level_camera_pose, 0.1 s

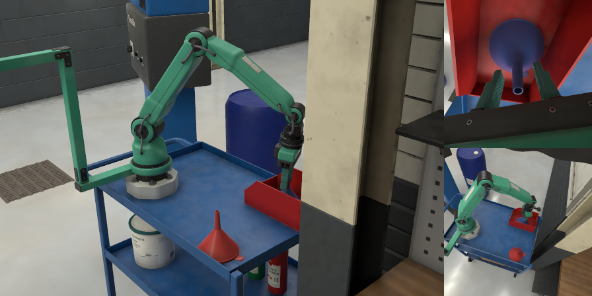R 180 710 1375, -9 100 3, -35 0 -94, 46. Camera 1661, -1 40 92, 100 2 0
R545678594491600503465500406046

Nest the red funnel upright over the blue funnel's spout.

R545669593492600503465500406046
